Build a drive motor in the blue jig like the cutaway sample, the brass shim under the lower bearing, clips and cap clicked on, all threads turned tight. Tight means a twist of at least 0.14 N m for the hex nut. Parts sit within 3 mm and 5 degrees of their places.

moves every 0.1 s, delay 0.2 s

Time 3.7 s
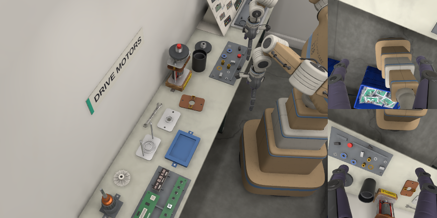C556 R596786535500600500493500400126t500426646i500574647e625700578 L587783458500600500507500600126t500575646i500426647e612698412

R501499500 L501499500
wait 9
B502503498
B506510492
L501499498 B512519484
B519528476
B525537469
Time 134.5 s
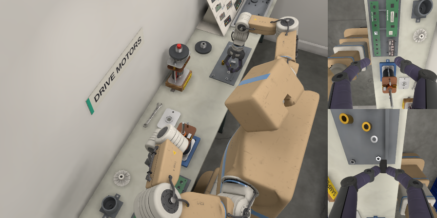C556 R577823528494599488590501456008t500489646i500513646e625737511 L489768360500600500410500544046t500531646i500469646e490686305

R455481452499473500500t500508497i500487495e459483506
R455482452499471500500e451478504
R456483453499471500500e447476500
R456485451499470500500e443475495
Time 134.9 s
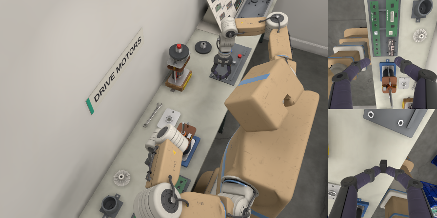C556 R559815509499599487600500494008t500489646i500513646e610730514 L489768360500600500410500544046t500531646i500469646e490686305

R457486452499470500500e441477489
R458486451499471500500
R457487450499471500500
R458488450499472500500
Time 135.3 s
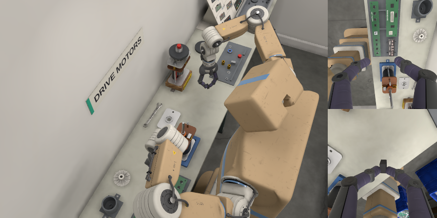C556 R540809489505599488593500537008t500489646i500513646e585721510 L489768360500600500410500544046t500531646i500469646e490686305

R459489449499473500500t500505498i500491496
R461490448499475501500t500503499i500495498
R462490446499476501500e451485453
R466490446500478501500i500494498e457482448
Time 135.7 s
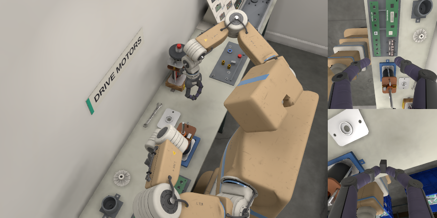C556 R522805468510599490571500570008t500489646i500513646e561717496 L489768360500600500410500544046t500531646i500469646e490686305

R467489443500480501500
R473490443500484501500
R480490444499489500500t500503499
R487490449499494500500
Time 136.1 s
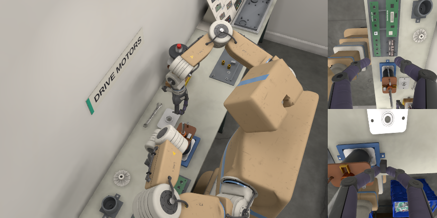C556 R508801445512599494548500587009t500489646i500514646e545711474 L489768360500600500410500544046t500531646i500469646e490686305

R494491459
R500495473
R503501486500500501500
R503505495
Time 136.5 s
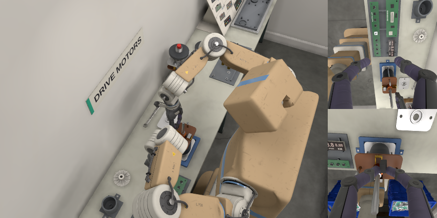C556 R504799427513599494544500590009t500488646i500514646e539711460 L489768360500600500410500544046t500531646i500469646e490686305

hold
hold
hold
hold
